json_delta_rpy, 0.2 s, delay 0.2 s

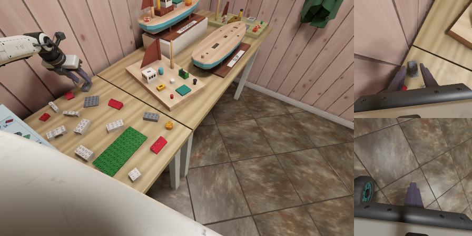R 72 -423 333, 19 -27 -94, -5 -96 26, 0. L 521 710 792, 37 15 -91, 39 -92 0, 48. Base. Head 25 52. Camera 138 32 1305, 56 26 -79, 42 -91 0

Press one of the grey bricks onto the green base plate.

{"left": {"position": {"x": -1.0, "y": 0.3, "z": -12.9}, "grip": 0.06}}
